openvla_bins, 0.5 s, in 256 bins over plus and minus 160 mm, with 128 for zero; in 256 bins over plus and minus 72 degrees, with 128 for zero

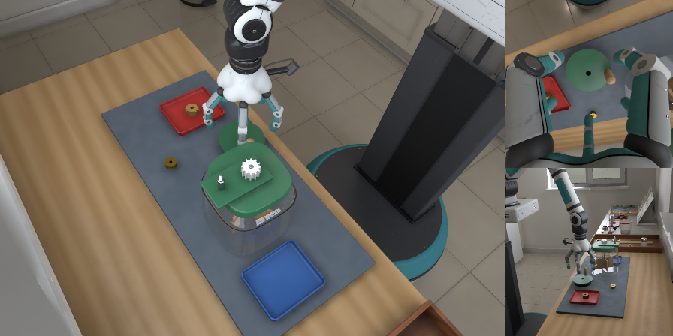R -21 -110 852, -5 55 83, -60 65 -47, 122, tips 0 -69 147, 65 -21 147, 41 56 147, -40 55 147, -65 -21 146. Base. Camera 766, 6 -55 -83

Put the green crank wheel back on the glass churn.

128 144 155 128 128 128 192 128 128 128 127 129 128 127 127 128 129 127 128 129 128 128 128 128 128
